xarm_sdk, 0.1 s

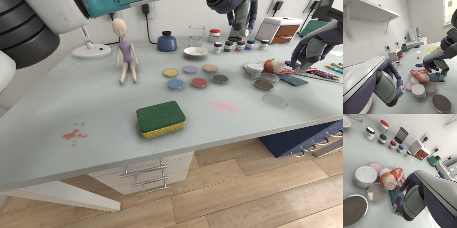R 504 -468 41, 0 -1 -100, 82 -57 0, 4, tips 17 31 103, 18 62 104, 7 36 87, -8 31 78, -18 32 70. L 582 -323 126, -14 -52 -84, -61 71 -34, 0, tips 17 -40 103, 20 -52 101, 7 -34 78, -8 -30 71, -17 -31 63. Camera 243 -17 209, 67 -15 -73, -21 -98 0
right.set_servo_cartesian([503.8, -468.1, 41.2, 179.9, 0.4, 55.1])
right.set_gripper_position(32)
right.move_thumb(17.4, 30.7, 103.4)
right.move_index(18.3, 62.3, 104.5)
right.move_middle(6.5, 36.1, 87.2)
right.move_ring(-8.3, 31.2, 78.1)
right.move_little(-17.9, 32.4, 70.1)
left.set_servo_cartesian([582.2, -322.5, 125.9, -157.7, -24.8, -149.1])
left.set_gripper_position(0)
left.move_thumb(17.1, -40.4, 103.4)
left.move_index(20.0, -52.0, 101.3)
left.move_middle(7.1, -33.9, 77.9)
left.move_ring(-8.1, -29.7, 70.6)
left.move_little(-17.4, -31.0, 63.0)

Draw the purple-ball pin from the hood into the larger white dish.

right.set_servo_cartesian([504.0, -468.0, 37.1, 179.8, 0.3, 55.0])
right.set_gripper_position(15)
right.move_thumb(17.9, 32.4, 103.3)
right.move_index(18.7, 60.2, 103.4)
right.move_middle(6.5, 35.7, 85.7)
right.move_ring(-8.8, 31.1, 77.5)
right.move_little(-17.6, 32.2, 69.8)
left.set_servo_cartesian([581.9, -322.7, 125.8, -157.7, -24.8, -149.1])
left.move_thumb(17.6, -42.3, 102.4)
left.move_index(20.1, -49.9, 100.6)
left.move_middle(7.0, -33.8, 77.5)
left.move_ring(-8.2, -29.6, 69.6)
left.move_little(-17.0, -31.5, 63.2)
